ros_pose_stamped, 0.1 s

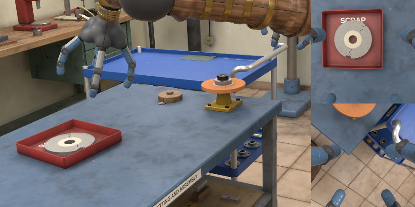R 555 -101 223, 32 9 -94, 34 -94 2, 110, tips 0 -64 179, 65 0 179, 0 65 179, -64 0 179. L 651 562 215, 31 17 -93, 84 -52 18, 169, tips 0 94 179, 95 0 179, 0 -94 179, -94 0 179. Camera -636 1204 585, 80 -52 -31, -57 -82 -8
right_pose: {position: {x: 0.5550, y: -0.1009, z: 0.2231}, orientation: {x: -0.970, y: -0.174, z: -0.168, w: 0.018}}
right_gripper: {position: 0.1096}
right_thumb: {thumb_x: 0.0000, thumb_y: -0.0643, thumb_z: 0.1789}
right_index: {index_x: 0.0646, index_y: -0.0004, index_z: 0.1787}
right_middle: {middle_x: 0.0002, middle_y: 0.0649, middle_z: 0.1786}
right_ring: {ring_x: -0.0644, ring_y: 0.0001, ring_z: 0.1790}
left_pose: {position: {x: 0.6514, y: 0.5621, z: 0.2146}, orientation: {x: 0.851, y: 0.492, z: 0.182, w: 0.003}}
left_gripper: {position: 0.1687}
left_thumb: {thumb_x: 0.0000, thumb_y: 0.0945, thumb_z: 0.1790}
left_index: {index_x: 0.0948, index_y: -0.0001, index_z: 0.1794}
left_middle: {middle_x: 0.0000, middle_y: -0.0939, middle_z: 0.1794}
left_ring: {ring_x: -0.0944, ring_y: -0.0001, ring_z: 0.1788}

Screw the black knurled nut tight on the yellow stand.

finished: true
